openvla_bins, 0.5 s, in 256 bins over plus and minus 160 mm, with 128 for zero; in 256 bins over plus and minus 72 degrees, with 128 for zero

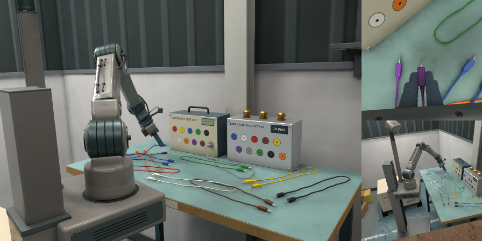R -96 114 1525, 51 81 28, 27 16 -95, 11. Base. Camera 450, -4 -98 -18

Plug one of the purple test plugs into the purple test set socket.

159 75 103 127 101 123 0 128 128 128
